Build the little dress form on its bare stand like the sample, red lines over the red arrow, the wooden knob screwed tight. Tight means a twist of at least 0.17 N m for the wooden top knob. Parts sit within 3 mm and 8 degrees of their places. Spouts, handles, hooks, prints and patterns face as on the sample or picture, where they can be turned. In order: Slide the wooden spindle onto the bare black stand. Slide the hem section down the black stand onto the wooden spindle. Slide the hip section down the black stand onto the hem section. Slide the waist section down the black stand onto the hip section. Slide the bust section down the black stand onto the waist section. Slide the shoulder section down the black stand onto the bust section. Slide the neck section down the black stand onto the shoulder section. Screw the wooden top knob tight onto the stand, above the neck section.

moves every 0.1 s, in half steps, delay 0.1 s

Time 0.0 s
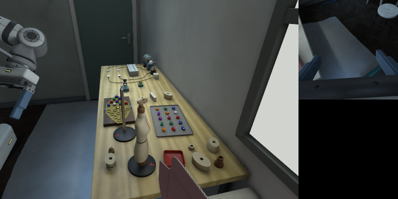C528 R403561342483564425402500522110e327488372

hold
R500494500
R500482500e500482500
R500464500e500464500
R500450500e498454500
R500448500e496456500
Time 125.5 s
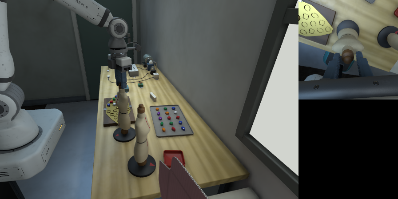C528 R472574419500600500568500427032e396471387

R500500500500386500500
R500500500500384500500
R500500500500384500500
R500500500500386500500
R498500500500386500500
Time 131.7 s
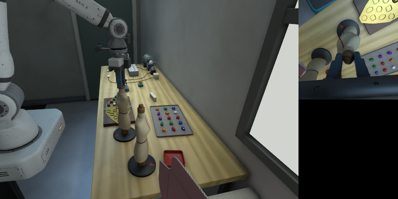C528 R472574420501600500530500595024e396471387

R500512498502592500500
R500512498502592500500
R500512498500588502500
R502500500500470500500
hold
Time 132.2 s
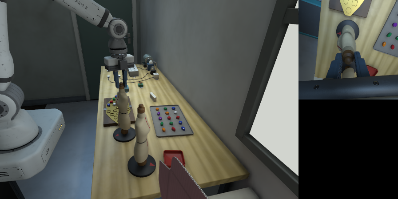C528 R472574420500600500589500545024e396471387

hold
hold
hold
R500506500
R500510500500502500500
R500512500500508500500
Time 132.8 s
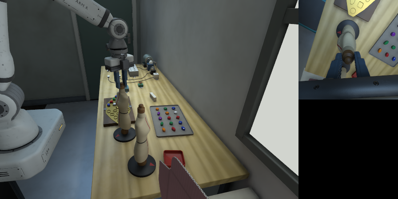C528 R472574420501600500573499568024e396471387

R500512500500518500500
R500512500500524500500
R500512500500522502500
R500512500500518502500
R500510500500514502500
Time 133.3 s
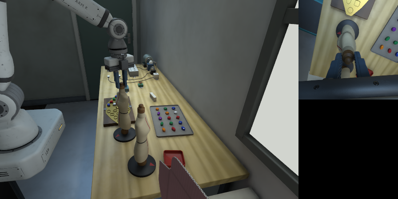C528 R472574420501600500581499559024e396471387

hold
hold
R500504500
R500500500500504500518
hold
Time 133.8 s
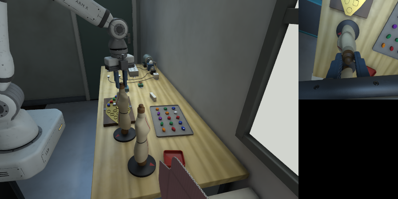C528 R472574420501600500584499555024e396471387

R500498500
hold
hold
hold
hold
